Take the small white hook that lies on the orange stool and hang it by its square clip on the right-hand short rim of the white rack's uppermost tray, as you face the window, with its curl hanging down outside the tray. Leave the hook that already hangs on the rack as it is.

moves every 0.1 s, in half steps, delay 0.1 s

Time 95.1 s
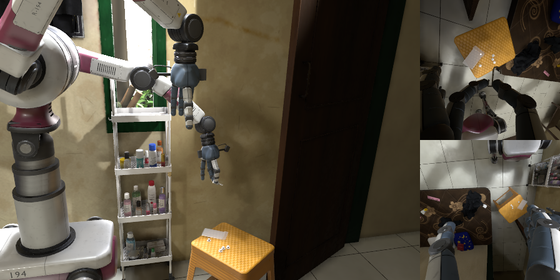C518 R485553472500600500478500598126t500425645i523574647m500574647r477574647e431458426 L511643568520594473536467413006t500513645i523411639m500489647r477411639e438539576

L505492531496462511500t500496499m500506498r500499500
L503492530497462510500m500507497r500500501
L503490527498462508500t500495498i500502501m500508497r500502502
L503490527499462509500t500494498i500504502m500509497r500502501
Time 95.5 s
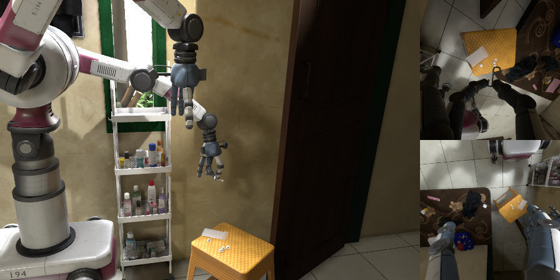C518 R485553472500600500478500598126t500425645i523574647m500574647r477574647e431458426 L512641574519595474560468427006t500513645i523411639m500489647r477409638e437539578

L504492525499462509500i500505503r500499499
L505494526500462507500i500504503r500500499
L505494526502462508500i500504502r500503501
L504494525503462506500t500496498i500502501m500508497r500504502
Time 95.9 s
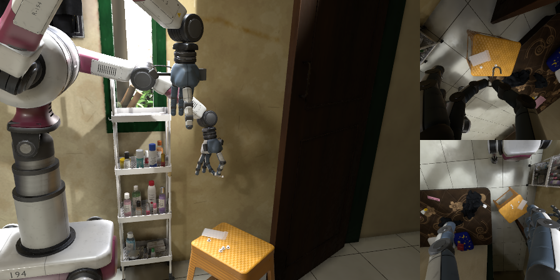C518 R485553472500600500478500598126t500425645i523574647m500574647r477574647e431458426 L513639580520596479580472447006t500513645i523415641m500489647r477410639e438538578

L499496525503462506500t500495498r500505503
L495492525504462505500t500496498i500499500r500503502
L487490522503462502500t500495498
L476484521504460498500m500509496
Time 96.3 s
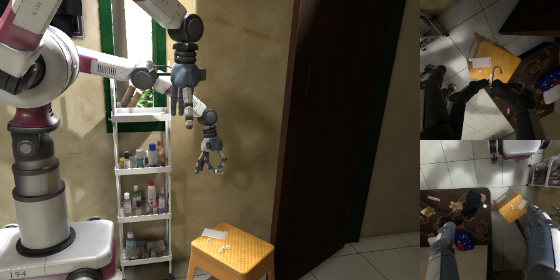C518 R484553472500600500478500598126t500425645i523574647m500574647r477574647e431458426 L513638585520597486593476471006t500513645i523417642m500489647r477416642e438536577

L461476519505460496500i500501500r500501501
L444464513506462494500
L426450503507464492500i500501500r500502501
L413440493507468495500r500501500
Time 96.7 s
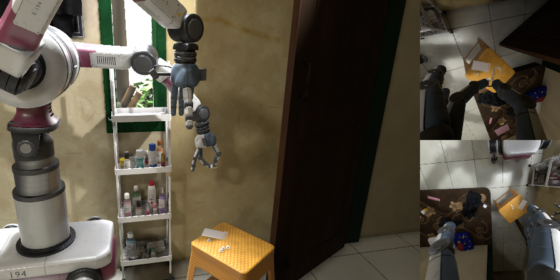C518 R485553472500600500478500598126t500425645i523574647m500574647r477574647e431458426 L506633589526596496596474497006t500513645i523417643m500490647r477416643e440519572

L408432483508474498500
L409430477506482501500
L411428478503486502500
L413426482500490504500
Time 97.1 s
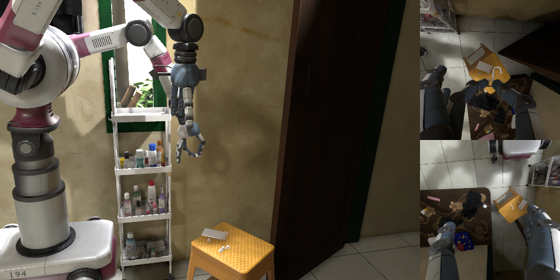C518 R485553472500600500479500598126t500425645i523574647m500574647r477574647e432458426 L488619586530595506594470514006t500513645i523417642m500490647r477418643e435494570

L412424488496494507500
L414424496493496508500
L415426503490498508500
L416426513491500511500
